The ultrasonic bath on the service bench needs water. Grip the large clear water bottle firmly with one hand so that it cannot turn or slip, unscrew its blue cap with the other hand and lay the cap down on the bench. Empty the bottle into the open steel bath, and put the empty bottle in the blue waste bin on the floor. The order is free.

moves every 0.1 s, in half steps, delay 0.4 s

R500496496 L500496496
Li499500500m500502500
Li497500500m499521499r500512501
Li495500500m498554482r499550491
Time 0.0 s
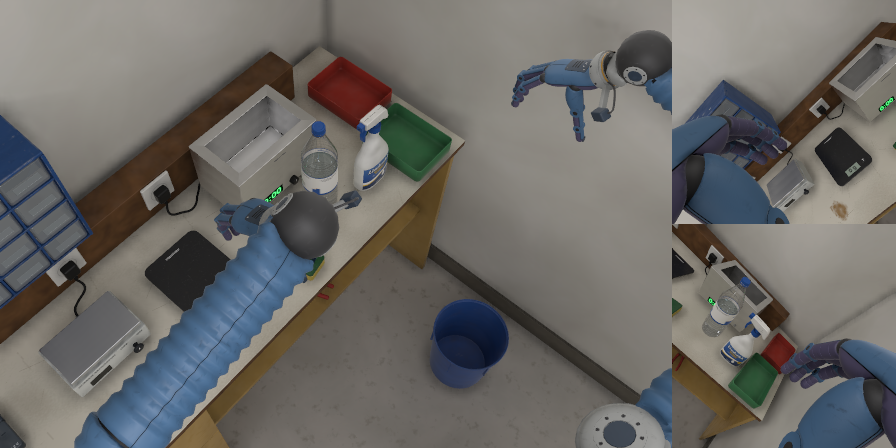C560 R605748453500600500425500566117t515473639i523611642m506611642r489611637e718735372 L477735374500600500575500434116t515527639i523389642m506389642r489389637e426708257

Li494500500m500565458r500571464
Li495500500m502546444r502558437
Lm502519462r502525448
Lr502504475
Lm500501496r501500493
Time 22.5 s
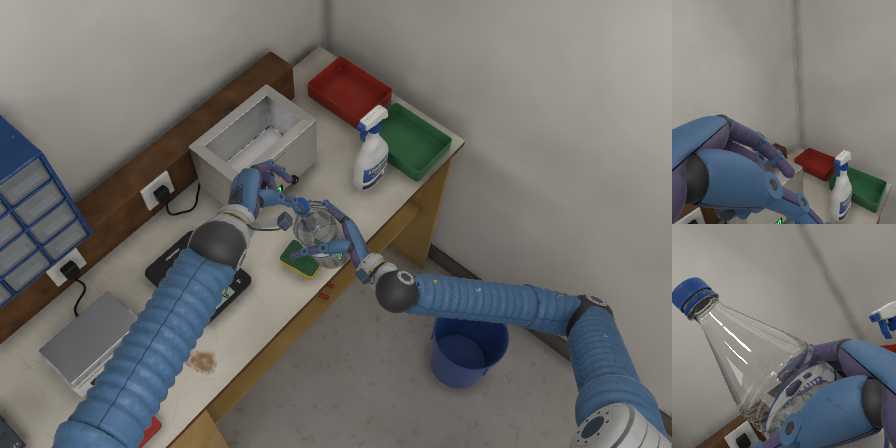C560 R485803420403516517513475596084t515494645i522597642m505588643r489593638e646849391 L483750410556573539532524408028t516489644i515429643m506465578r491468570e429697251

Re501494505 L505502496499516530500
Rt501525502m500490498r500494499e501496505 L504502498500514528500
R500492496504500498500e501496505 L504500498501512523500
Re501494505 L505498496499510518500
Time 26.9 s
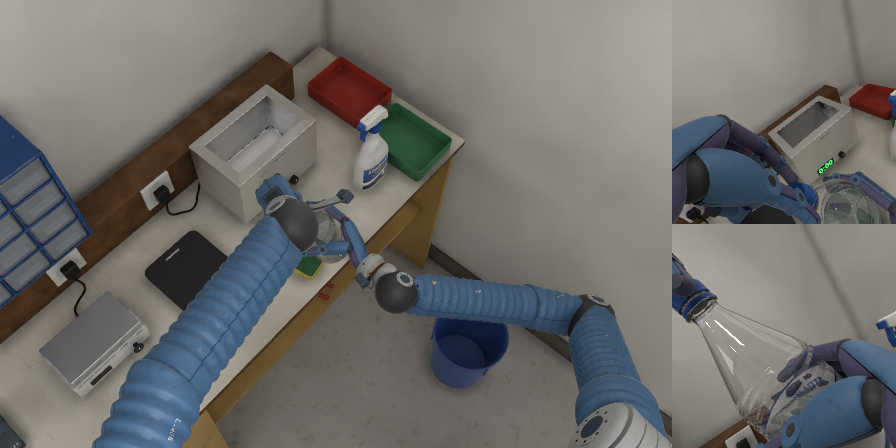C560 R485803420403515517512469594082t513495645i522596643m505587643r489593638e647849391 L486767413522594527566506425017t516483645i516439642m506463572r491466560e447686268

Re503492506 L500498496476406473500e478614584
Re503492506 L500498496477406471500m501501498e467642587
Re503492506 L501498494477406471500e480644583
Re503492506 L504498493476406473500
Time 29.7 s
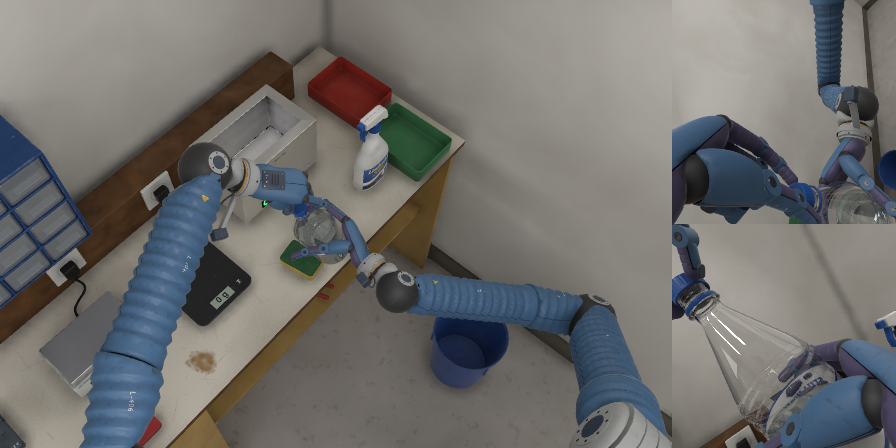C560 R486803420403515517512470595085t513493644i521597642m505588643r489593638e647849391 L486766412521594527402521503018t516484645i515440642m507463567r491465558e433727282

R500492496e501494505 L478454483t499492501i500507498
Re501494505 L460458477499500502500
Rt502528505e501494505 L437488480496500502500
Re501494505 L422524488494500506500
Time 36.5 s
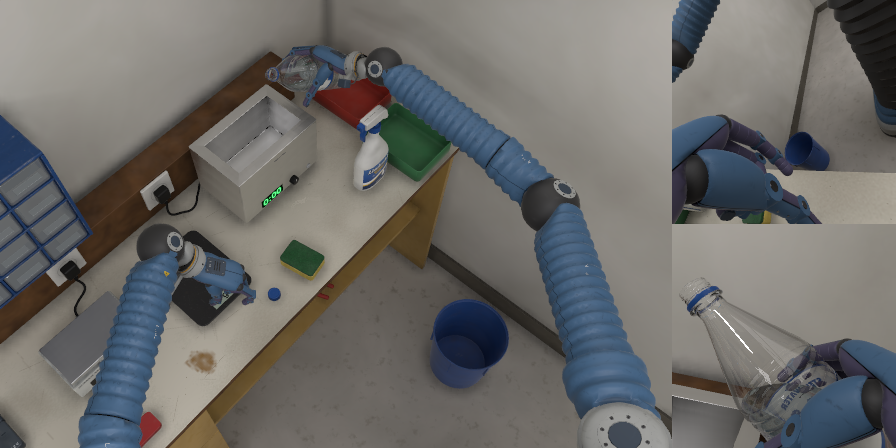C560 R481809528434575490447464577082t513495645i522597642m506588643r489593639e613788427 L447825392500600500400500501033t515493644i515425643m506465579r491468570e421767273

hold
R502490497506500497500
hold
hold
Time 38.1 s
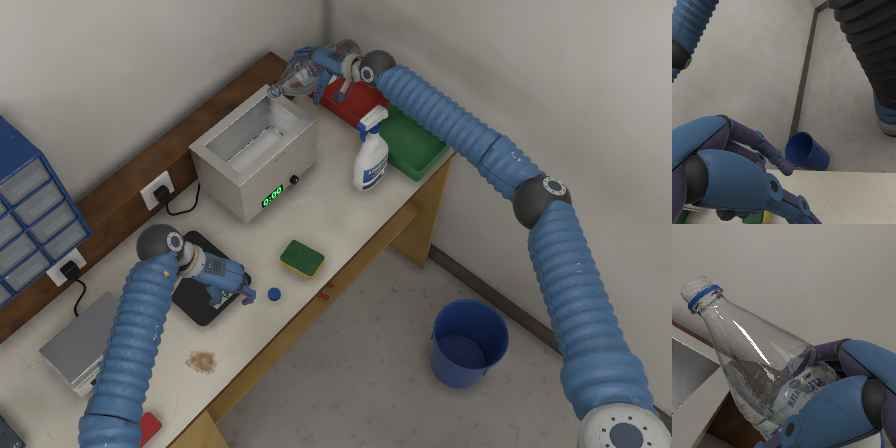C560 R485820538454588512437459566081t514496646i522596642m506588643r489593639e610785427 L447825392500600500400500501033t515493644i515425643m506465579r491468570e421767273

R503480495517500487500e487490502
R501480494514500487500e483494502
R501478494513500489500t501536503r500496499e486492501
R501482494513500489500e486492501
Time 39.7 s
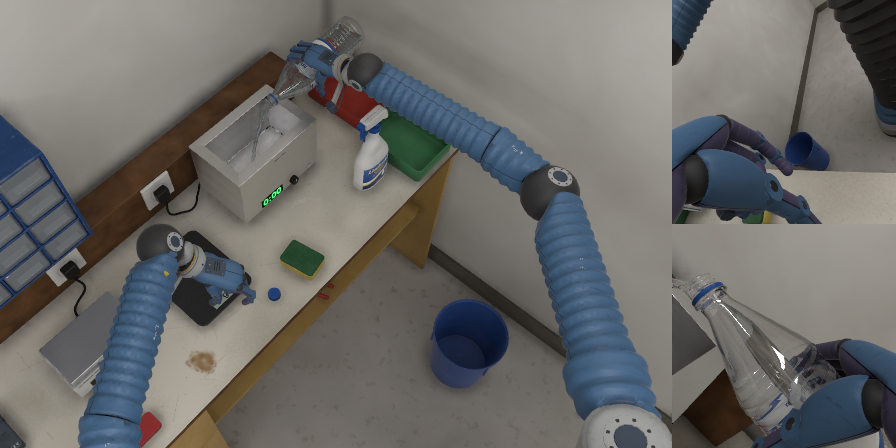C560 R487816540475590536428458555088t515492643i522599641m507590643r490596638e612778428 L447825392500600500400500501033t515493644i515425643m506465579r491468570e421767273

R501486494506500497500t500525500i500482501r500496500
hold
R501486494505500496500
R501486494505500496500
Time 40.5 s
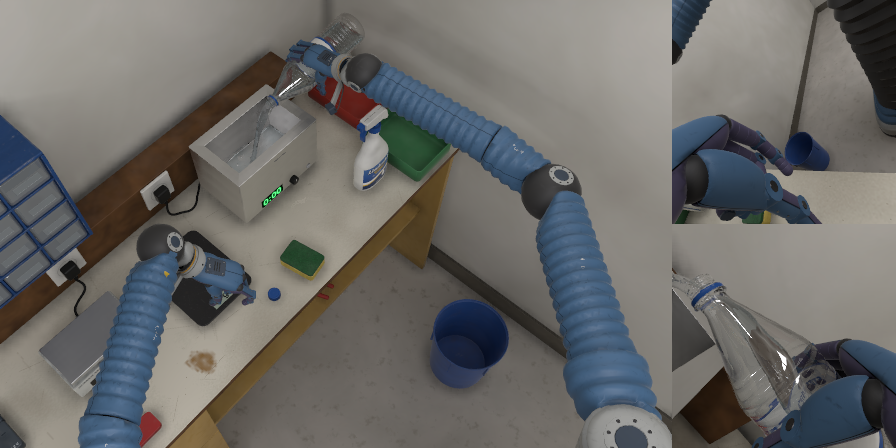C560 R488815540478589539426459553086t515494644i522599641m507590643r490596638e612777428 L447825392500600500400500501033t515493644i515425643m506465579r491468570e421767273

R501488494
R501486494504500498500
R501488494504500498500
R501488494505500496500
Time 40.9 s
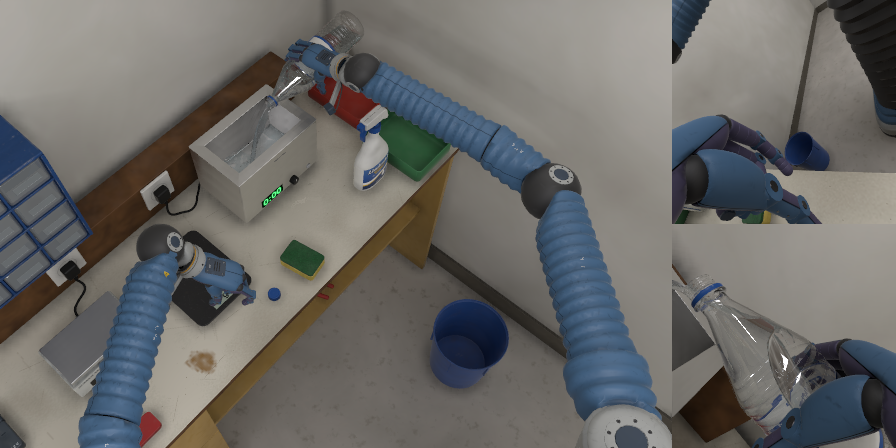C560 R487814540480589541425459553086t515495644i522599641m506591643r490597638e612777428 L447825391500600500400500501033t515493644i515425643m506465579r491468570e421767273

R501488494
R499486495504500498500
R499488493504500498500
R501488494504500498500
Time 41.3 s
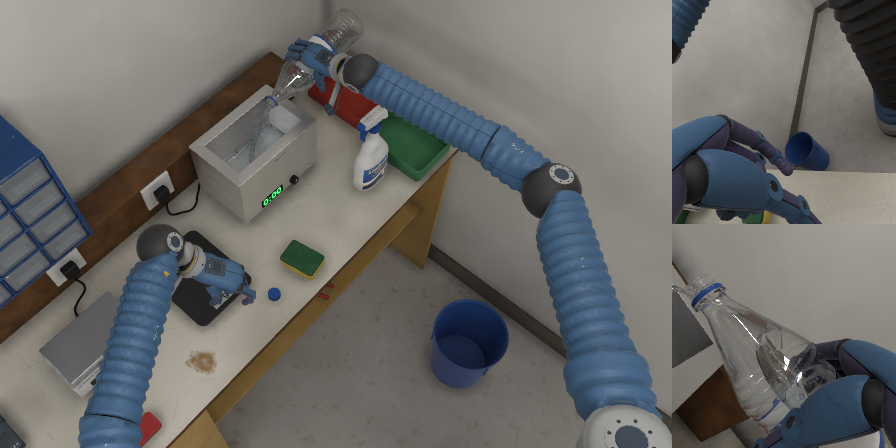C560 R487813540482588543425459551085t515495645i522600641m506591643r490597638e612776428 L447825392500600500400500501033t515493644i515425643m506465579r491468570e421767273

R501488494504500498500
R499488493504500498500
R499488493504500498500
R501488494504500498500
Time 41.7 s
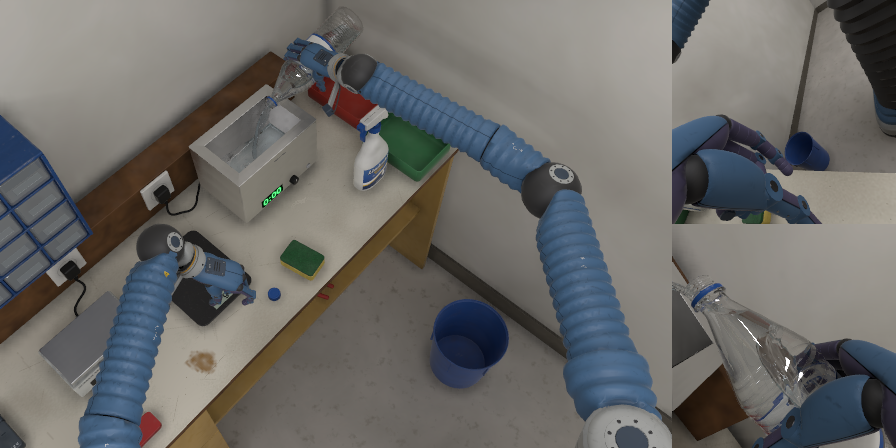C560 R487813540483588545424459551085t515495645i522600641m506591643r490597638e612776428 L447825391500600500400500501033t515493644i515425643m506465579r491468570e421767273

R501488494504500498500
R499488495504500498500
R499488495504500498500
R499490493504500498500
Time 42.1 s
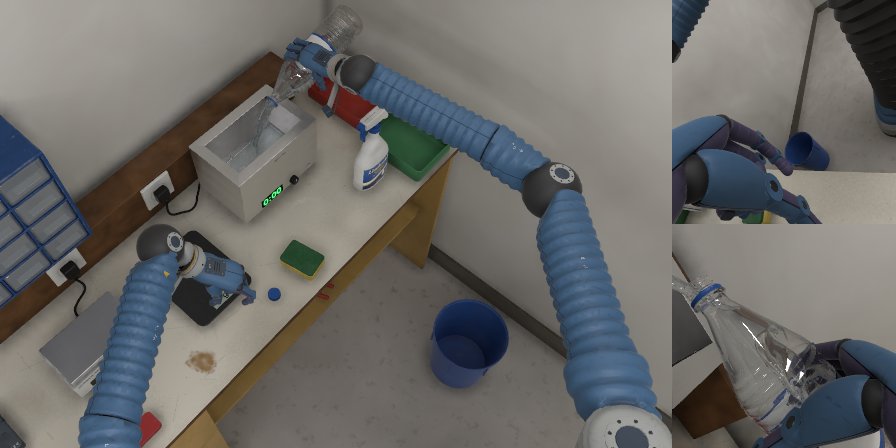C560 R487812539485587547423460550085t515495645i522600641m506591643r490597638e612776428 L447825391500600500400500501033t515493644i515425643m506465579r491468570e421767273

R501488494504500498500
R501488494502500497500
R500488496502500497500
R499488495504500498500
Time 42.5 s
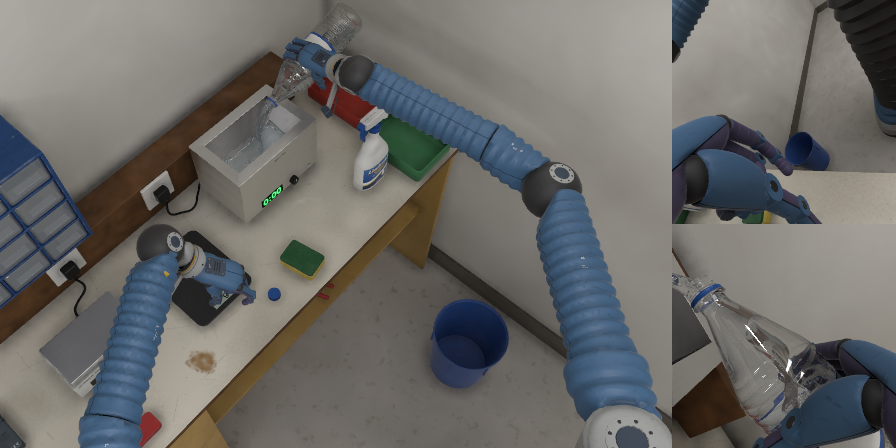C560 R487811539486586549422460549085t515495645i522600641m506591643r490597638e612775428 L447825391500600500400500501033t515493644i515425643m506465579r491468570e421767273

R499488493
R501488494503500499500
R501488494504500498500
R499488493
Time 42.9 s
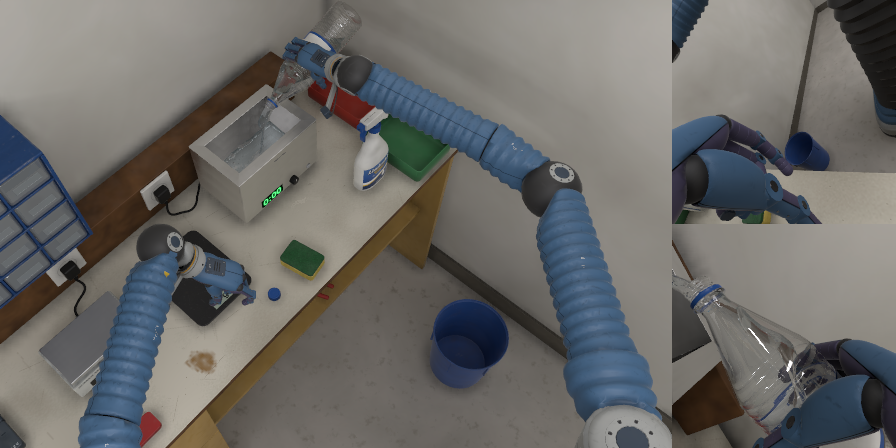C560 R487810539489585551421461548085t515496645i522600641m506591643r490597638e611775428 L447825391500600500400500501033t515493644i515425643m506465579r491468570e421767273

R499486493504500498500
R499488495
R499490495
R499490495501500498500
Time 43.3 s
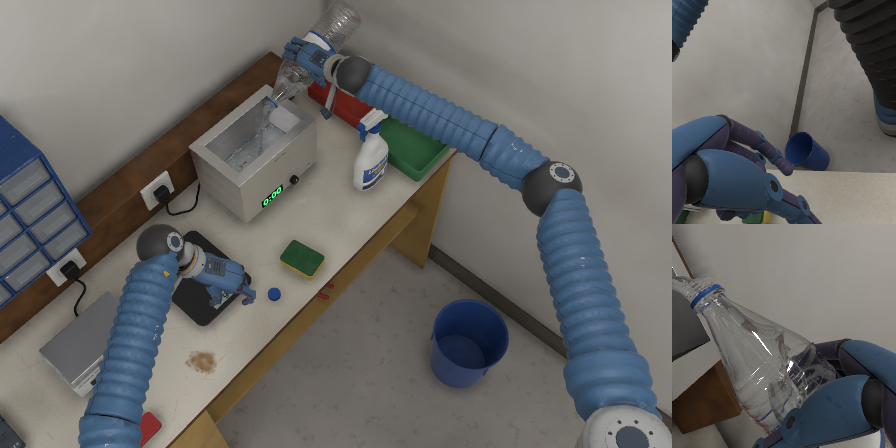C560 R487810539490584553421461547085t515496645i522600641m506591643r490597638e612775429 L447825391500600500400500501033t515493644i515425643m506465579r491468570e421767273

R499488493
R499488493503500499500
R500488496503500499500
R500488496504500498500
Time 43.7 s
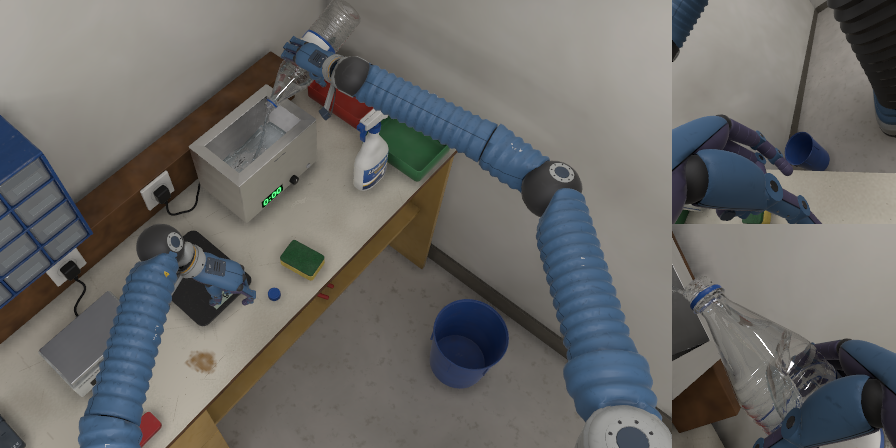C560 R487809539491584554420461546085t515496645i522600641m506591643r490597638e611775429 L447825391500600500400500501033t515493644i515425643m506465579r491468570e421767273

R499488495
R499490493502500497500
R499490493
R499488493503502499500
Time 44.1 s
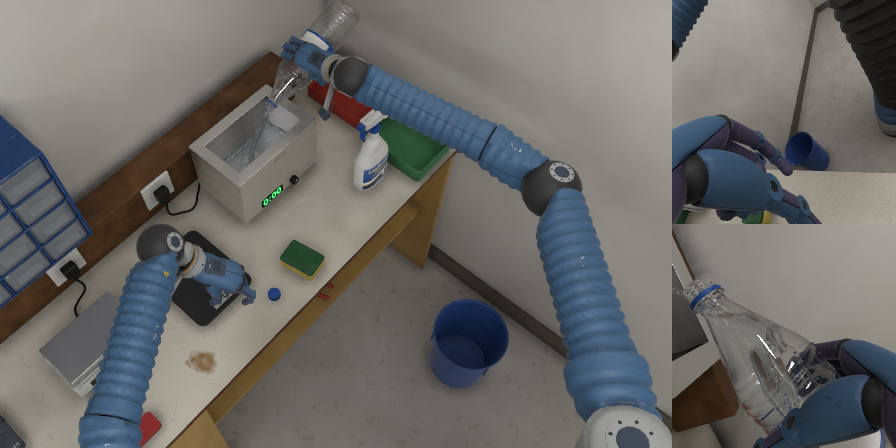C560 R487808539492583556420462546085t515496645i522600640m506591643r490597638e611774429 L447825391500600500400500501033t515493644i515425643m506465579r491468570e421767273

R500488496503502499500
R500490496504500498500
R499490495
R498490492504500498500
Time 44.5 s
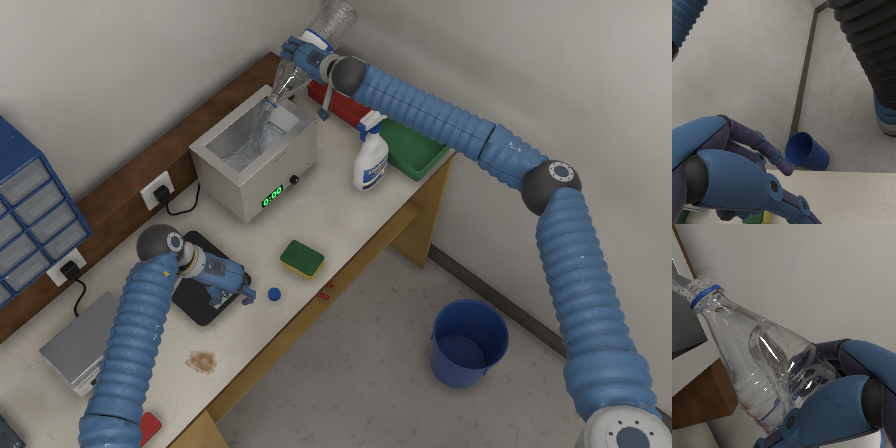C560 R486807538494582557419463545085t515496645i522600640m506591643r490597638e611774429 L447825391500600500400500501033t515493644i515425643m506465579r491468570e421767273

hold
R499490493502500497500
R499490495502500497500
R499490495
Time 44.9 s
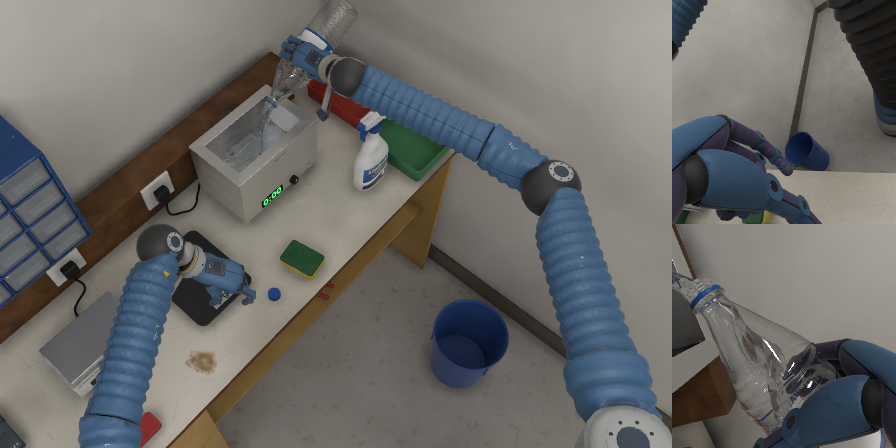C560 R486806538495581559419463545085t515496645i522600640m506591643r490597638e611774429 L447825391500600500400500501033t515493644i515425643m506465579r491468570e421767273

R500492496503500499500
hold
hold
hold
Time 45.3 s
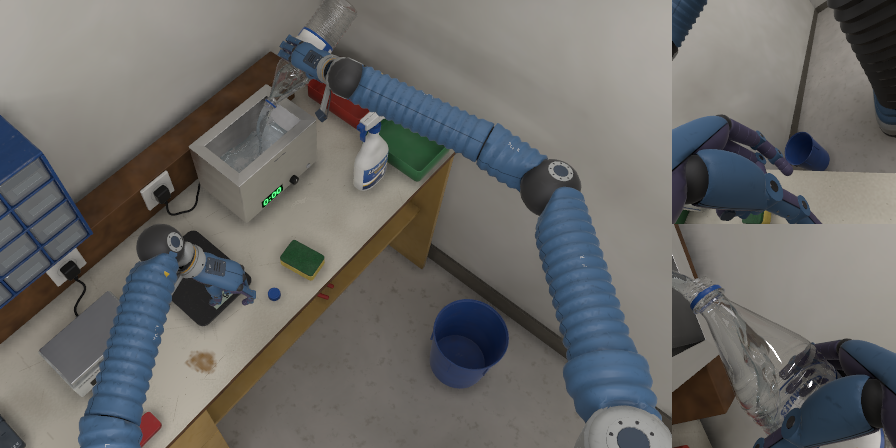C560 R486805538497580561418464544085t515496645i522600640m506591643r490597638e610773429 L447825391500600500400500501033t515493644i515425643m506465579r491468570e421767273

hold
hold
hold
hold
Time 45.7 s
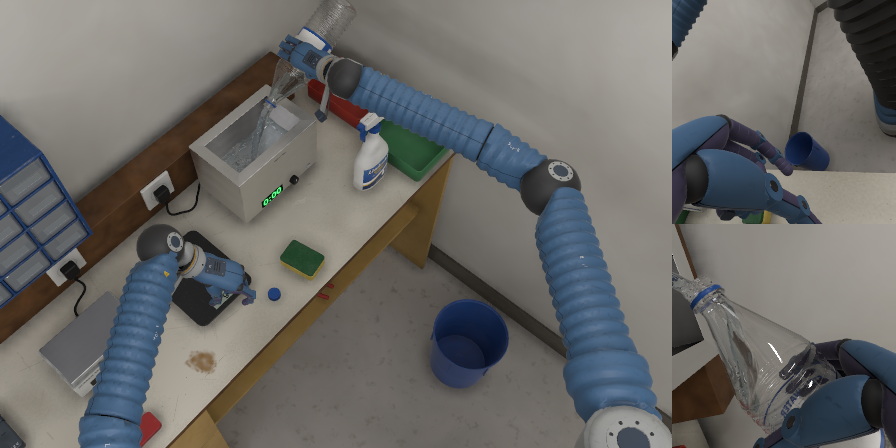C560 R486805538498579561418464543085t515496645i522600640m506591643r490597638e611773429 L447825391500600500400500501033t515493644i515425643m506465579r491468570e421767273

hold
hold
hold
hold
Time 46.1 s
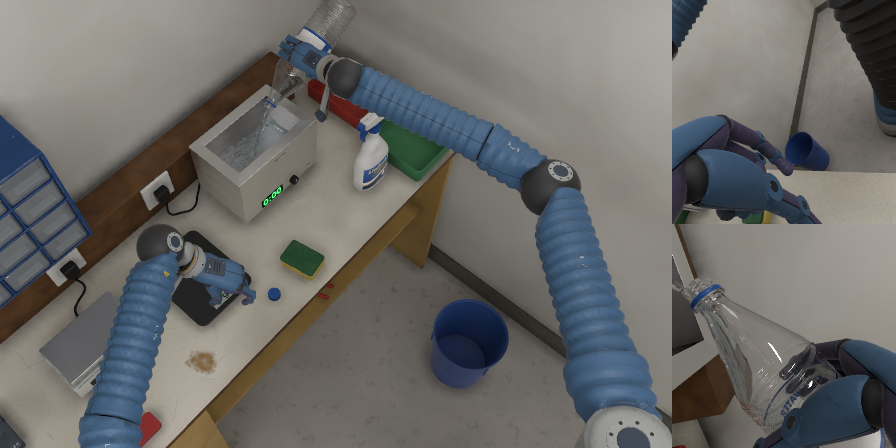C560 R486805538498579561418464544085t515496645i522600640m506591643r490597638e611773429 L447825391500600500400500501033t515493644i515425643m506465579r491468570e421767273

hold
hold
hold
hold
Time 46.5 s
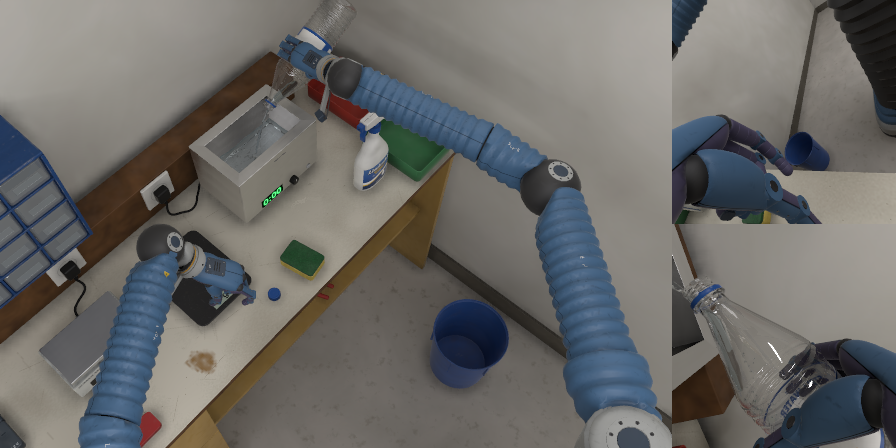C560 R486805538498579561418464544085t515496645i522600640m506591643r490597638e611773429 L447825391500600500400500501033t515493644i515425643m506465579r491468570e421767273

hold
hold
hold
hold
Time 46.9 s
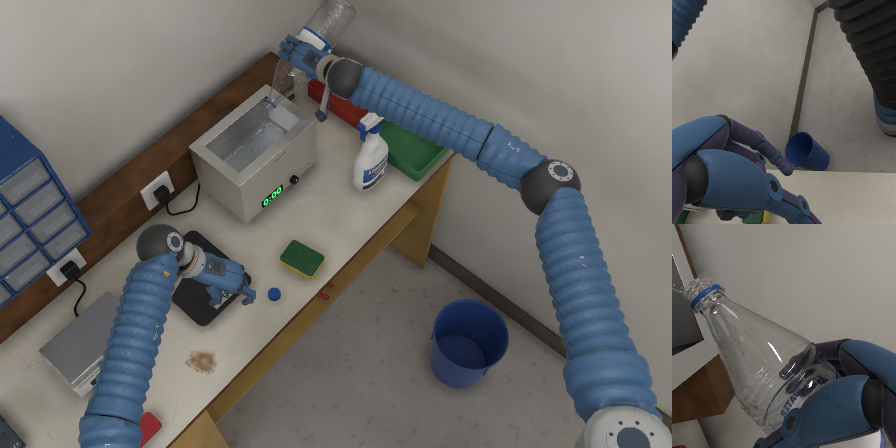C560 R486805538498579561418464544085t515496645i522600640m506591643r490597638e611773429 L447825391500600500400500501033t515493644i515425643m506465579r491468570e421767273

hold
hold
hold
hold
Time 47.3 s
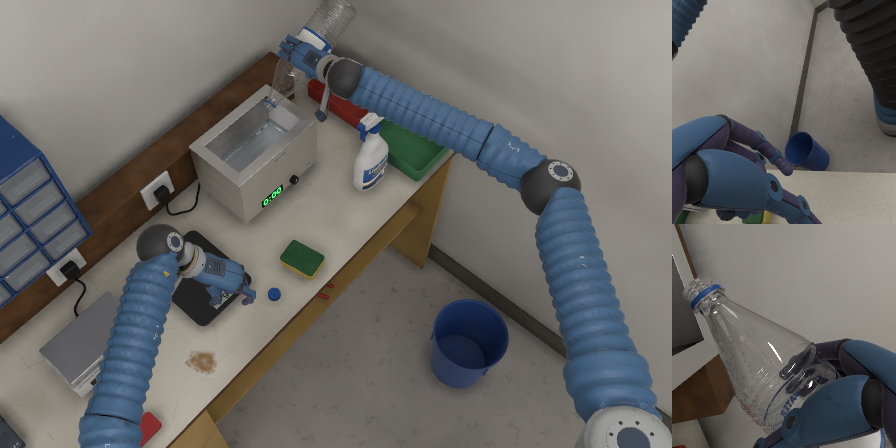C560 R486805538498579561418464544085t515496645i522600640m506591643r490597638e611773429 L447825391500600500400500501033t515493644i515425643m506465579r491468570e421767273

hold
hold
hold
hold
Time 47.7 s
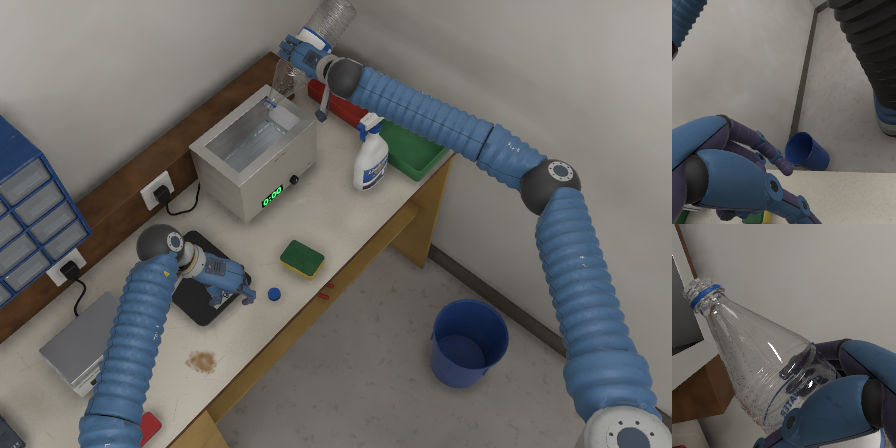C560 R486805538498579561418464544085t515496645i522600640m506591643r490597638e611773429 L447825391500600500400500501033t515493644i515425643m506465579r491468570e421767273

hold
hold
hold
hold
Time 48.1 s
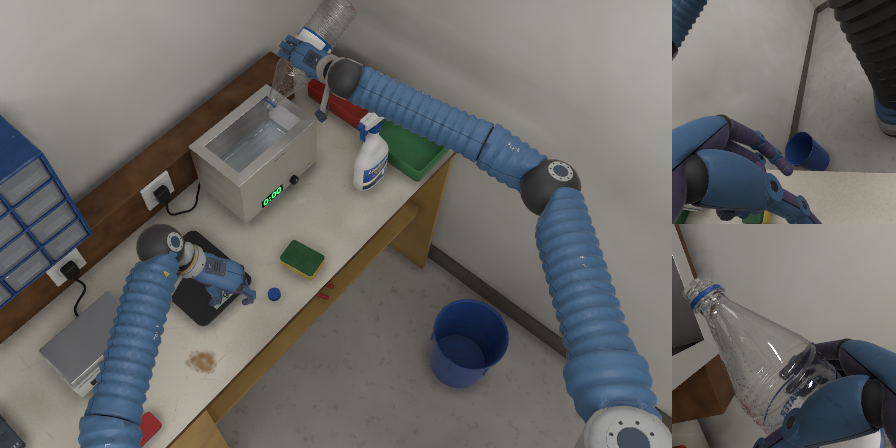C560 R486805538498579561418464544085t515496645i522600640m506591643r490597638e611773429 L447825391500600500400500501033t515493644i515425643m506465579r491468570e421767273

hold
hold
hold
hold
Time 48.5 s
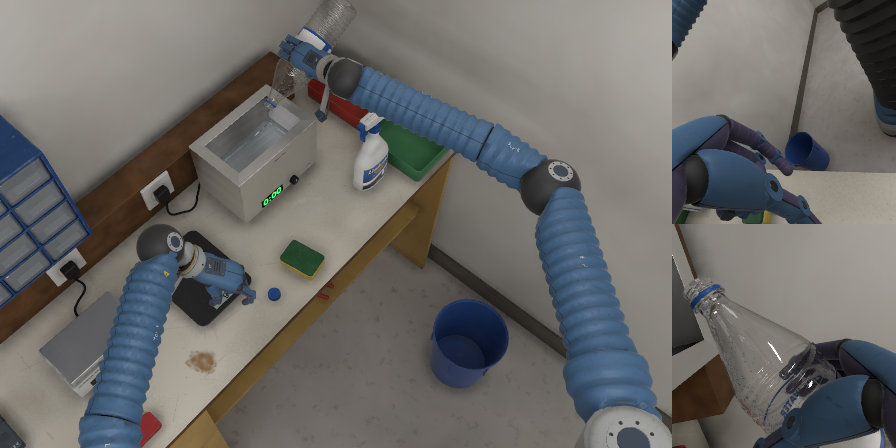C560 R486805538498579561418464544085t515496645i522600640m506591643r490597638e611773429 L447825391500600500400500501033t515493644i515425643m506465579r491468570e421767273

hold
hold
hold
hold
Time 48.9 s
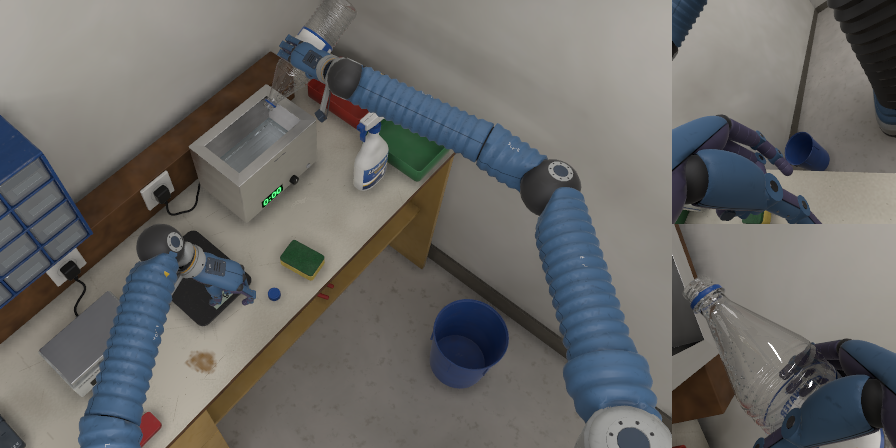C560 R486805538498579561418464544085t515496645i522600640m506591643r490597638e611773429 L447825391500600500400500501033t515493644i515425643m506465579r491468570e421767273

hold
hold
hold
hold
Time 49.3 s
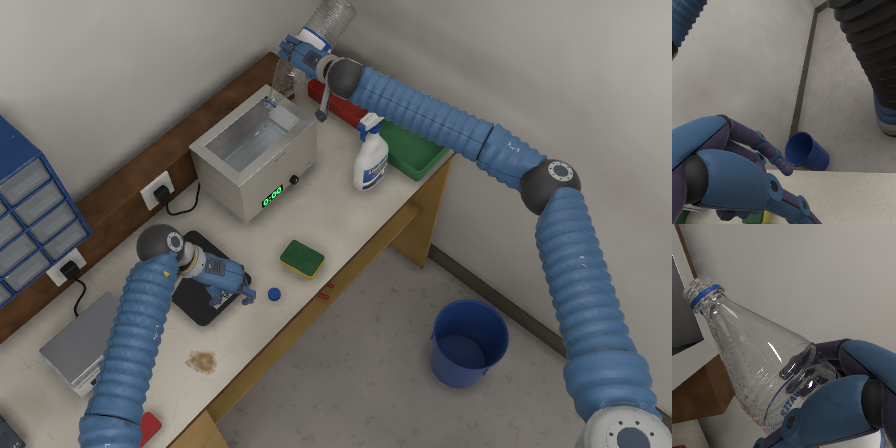C560 R486805538498579561418464544085t515496645i522600640m506591643r490597638e611773429 L447825391500600500400500501033t515493644i515425643m506465579r491468570e421767273

R500494496
Re482518499
Re481536496
Re478548494
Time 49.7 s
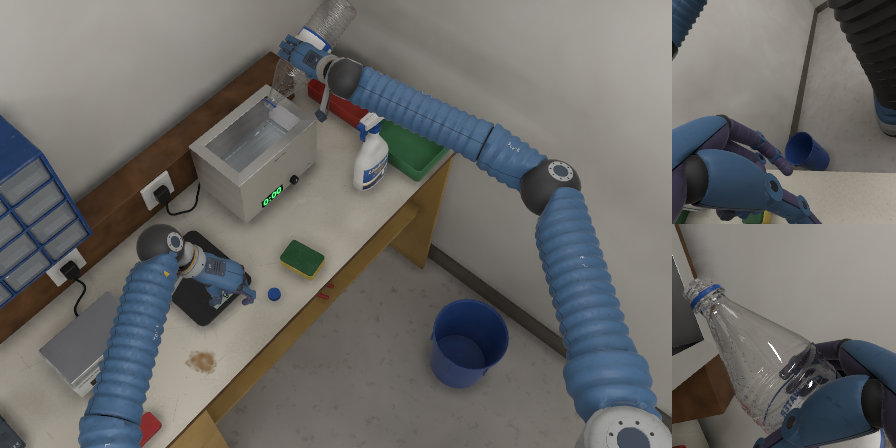C560 R486805538498579561418464544085t515496645i522600640m506591643r490597638e611773429 L447825391500600500400500501033t515493644i515425643m506465579r491468570e421767273

Re477552492
Re475550491
Re474550490
R500494496500500500500e470552488
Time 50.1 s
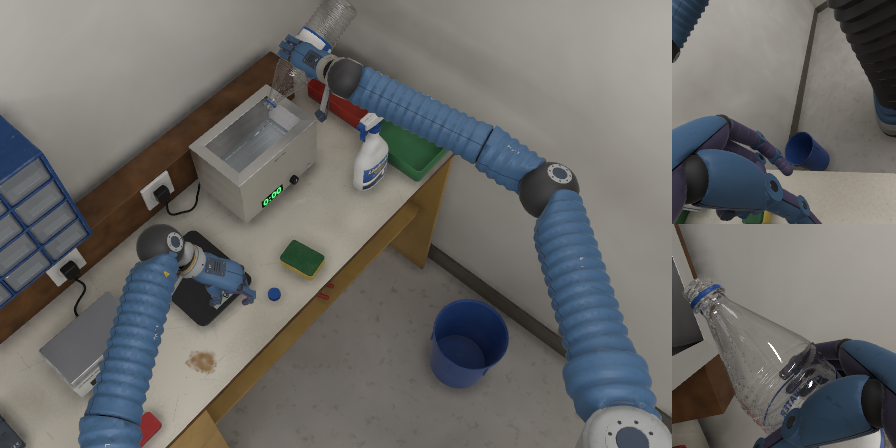C560 R486804538498579561418464544085t515496645i522600640m506591643r490597638e610776428 L447825391500600500400500501033t515493644i515425643m506465579r491468570e421767273

Re466550487
Re465550485
Re463550484
Re462548483
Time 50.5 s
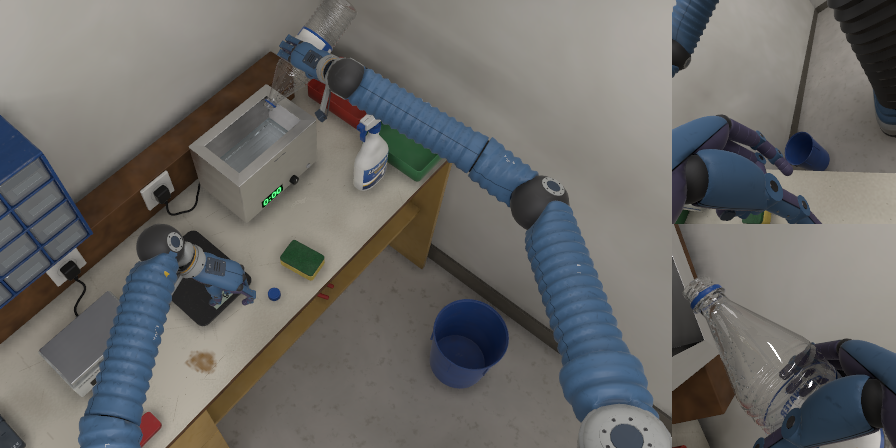C560 R486805538497579561418464544085t515496645i522600640m506591643r490597638e608786427 L447825391500600500400500501033t515493644i515425643m506465579r491468570e421767273

Re460546482
Re456544480
R508488493500502500500e473534482
R525476489498504503500
